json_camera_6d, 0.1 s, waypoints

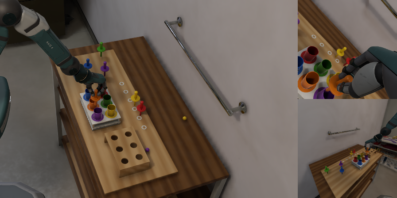R -228 -26 1788, -10 69 72, 88 -28 39, 6, tips 15 36 125, 24 57 126, 7 58 125. Base. Camera 2302, 10 -68 -72
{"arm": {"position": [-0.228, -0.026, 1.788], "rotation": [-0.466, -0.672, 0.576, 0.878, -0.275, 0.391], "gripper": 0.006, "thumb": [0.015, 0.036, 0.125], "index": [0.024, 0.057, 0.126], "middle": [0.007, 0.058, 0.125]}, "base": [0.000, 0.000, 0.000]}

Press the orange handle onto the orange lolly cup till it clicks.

{"arm": {"position": [-0.241, -0.052, 1.826], "rotation": [-0.536, -0.653, 0.535, 0.837, -0.330, 0.436], "gripper": 0.000, "thumb": [0.015, 0.043, 0.123], "index": [0.023, 0.054, 0.124], "middle": [0.006, 0.054, 0.124]}, "base": [0.000, 0.000, 0.000]}
